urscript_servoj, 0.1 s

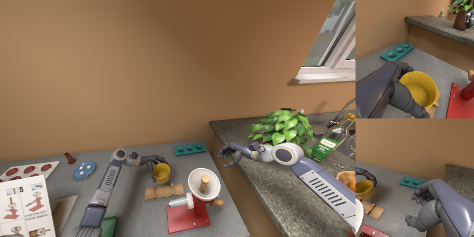R joints 67 70 -81 100 89 -55 21, 503 -164 259, -10 52 -85, 96 27 4, 37, tips 15 21 124, 22 72 125, 4 72 125, -12 73 122, -27 74 110. L joints 41 32 -37 70 75 -82 -17, 509 142 119, -33 -66 -67, -89 45 -1, 91, tips 15 11 123, 21 -96 125, 4 -94 126, -12 -91 121, -26 -83 111. Torso joints 700. Base. Camera 123 9 722, 84 9 -54, 11 -99 0
servoj([1.1678, 1.2254, -1.4171, 1.7507, 1.5606, -0.9610, 0.3641]) # right
rq_move(158) # right
set_thumb([0.015, 0.021, 0.124]) # right
set_index([0.022, 0.072, 0.125]) # right
set_middle([0.004, 0.072, 0.125]) # right
set_ring([-0.012, 0.073, 0.122]) # right
set_little([-0.027, 0.074, 0.110]) # right
servoj([0.7111, 0.5519, -0.6400, 1.2278, 1.3007, -1.4395, -0.2942]) # left
rq_move(13) # left
set_thumb([0.015, 0.011, 0.123]) # left
set_index([0.021, -0.096, 0.125]) # left
set_middle([0.004, -0.094, 0.126]) # left
set_ring([-0.012, -0.091, 0.121]) # left
set_little([-0.026, -0.083, 0.111]) # left
set_torso([0.700])
set_base([0.000, 0.000, 0.0000])

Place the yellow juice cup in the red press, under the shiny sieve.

servoj([1.1675, 1.2249, -1.4178, 1.7503, 1.5596, -0.9603, 0.3640]) # right
set_thumb([0.015, 0.020, 0.124]) # right
servoj([0.7475, 0.4596, -0.6905, 1.3561, 1.2838, -1.5218, -0.3070]) # left
rq_move(53) # left
set_thumb([0.016, -0.005, 0.127]) # left
set_index([0.021, -0.083, 0.126]) # left
set_middle([0.004, -0.087, 0.125]) # left
set_ring([-0.012, -0.090, 0.122]) # left
set_little([-0.027, -0.086, 0.109]) # left
set_base([0.000, 0.000, 0.0001])
